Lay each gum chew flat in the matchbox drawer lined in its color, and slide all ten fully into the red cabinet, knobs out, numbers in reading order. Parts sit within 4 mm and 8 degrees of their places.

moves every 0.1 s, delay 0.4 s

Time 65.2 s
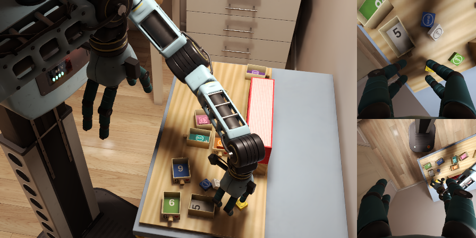C548 R470637388500600500553500585112t519434631i519566631m481566631r481434631e413597339 L532746405493600501562504579037t519526631i519473631m481473631r481527631e502684473

L493500527502469502500
L494500517502480501500
L497500508
L498500503500496500500
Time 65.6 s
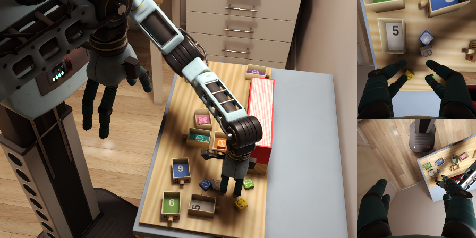C548 R470637388500600500553500585112t519434631i519566631m481566631r481434631e413597339 L532746418493600499510502599037t519526631i519473631m481473631r481527631e499690486

hold
hold
hold
L499507501
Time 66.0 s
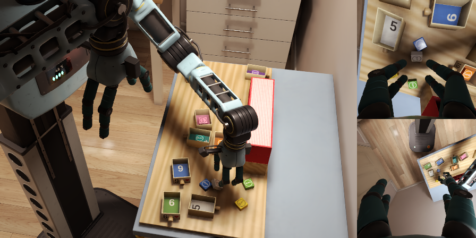C548 R470637388500600500553500585112t519434631i519566631m481566631r481434631e413597339 L530747425492600498481500598037t519526631i519473631m481473631r481527631e496693492

L498514501
L498521501
L499523500
L499521500500500500500
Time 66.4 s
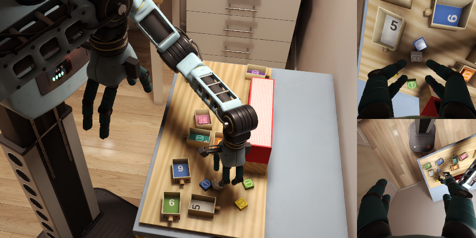C548 R470637388500600500553500585112t519434631i519566631m481566631r481434631e413597339 L530747425492600498481500598037t519526631i519473631m481473631r481527631e496693493

L499516501t500495500i500505500m500506500r500495500
L499510501
Lt500495500i500505500r500494500
Lt500495500i500505500m500506500r500494500
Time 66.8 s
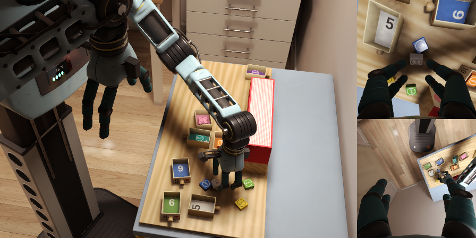C548 R470637388500600500553500585112t519434631i519566631m481566631r481434631e413597339 L530753425491600498481500598037t519526631i519473631m481473631r481527631e495693492

Lt500498499i500502499m500503499r500498499
Lt500495499i500507498m500507498r500493498
L499499501t500495498i500509497m500507497r500493497e498502497
L499495501t500494499m500507498r500493498
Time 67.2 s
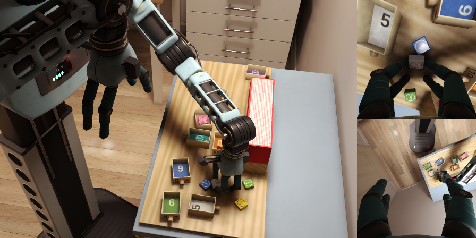C548 R470637388500600500553500585112t519434631i519566631m481566631r481434631e413597339 L530757425491600498481500598027t519521631i519478631m481479631r481522631e495694491

L499491501i500509498
L500486500
L500483500
L499478500500501500500t500495498
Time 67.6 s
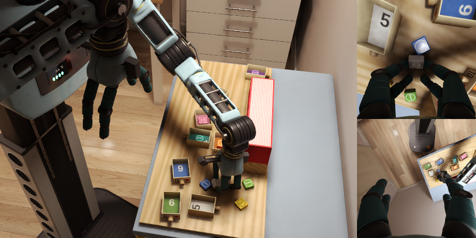C548 R470637388500600500553500585112t519434631i519566631m481566631r481434631e413597339 L529757425491600498481500598024t519519631i519479631m481486629r481514629e494694491

L498475499500503499500
L496479495500511496500
L494486490500521493500
L490492484498533489500
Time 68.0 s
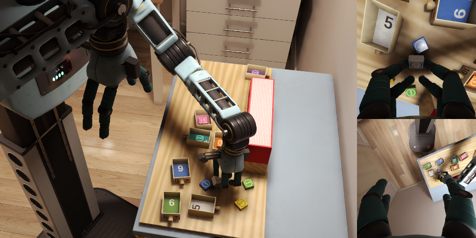C548 R470637388500600500553500585112t519434631i519566631m481566631r481434631e413597339 L530752425491600498481500598024t519519631i519479631m481489629r481512629e495694492

L487495480496542486500
L485496478494548484500
L483497479492550484500
L482497480489551486500
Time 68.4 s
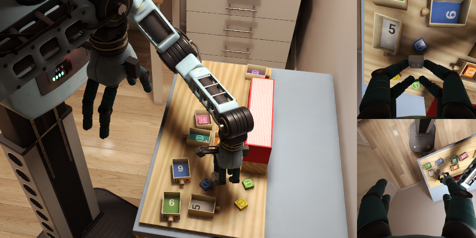C548 R470637388500600500553500585112t519434631i519566631m481566631r481434631e413597339 L529747423496600499495501600024t519519631i519479631m481489629r481512629e496693492

L482497481487551488500
L481497482485551490500
L481497483484551491500
L482498484483551494500
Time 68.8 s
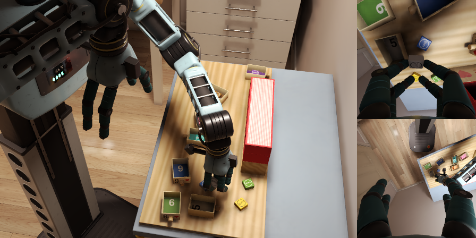C548 R470637388500600500553500585112t519434631i519566631m481566631r481434631e413597339 L525745416511599490546503589024t519519631i519479631m481489629r481512629e497692494

L483498485482550496500
L484497486482548499500
L486497488483543500500
L491497492487533501500
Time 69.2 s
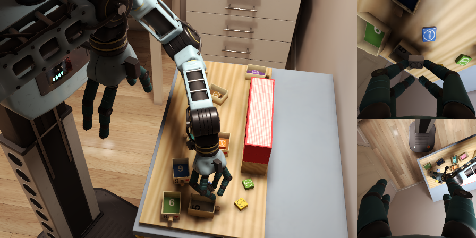C548 R470637388500600500553500585112t519434631i519566631m481566631r481434631e413597339 L519745409511594468587506548024t519519631i519479631m481489629r481512629e499690501

L494498495491522501500
L497499498
hold
hold
